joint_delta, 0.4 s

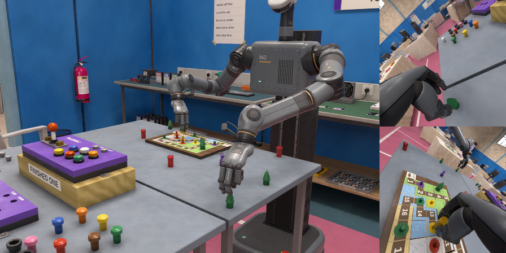R joints -30 43 21 132 78 -77 -44, 358 -359 75, 1 1 -100, 61 79 1, 14, tips 17 32 123, 25 63 124, 6 62 124, -14 42 57. L joints 67 37 -78 59 48 -48 64, 780 197 69, 2 -1 -100, -98 -18 -2, 35, tips 17 -21 124, 26 -72 125, 6 -72 125, -13 -40 67. Torso joints 644. Base. Camera 1618 742 511, -74 -62 -25, -64 77 0

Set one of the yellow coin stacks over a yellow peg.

R501500500499500500500486t501510497i500495498m500494498r500500500 L498493498490495506502499t500500500i500500500m500500500r500500499 B500500500
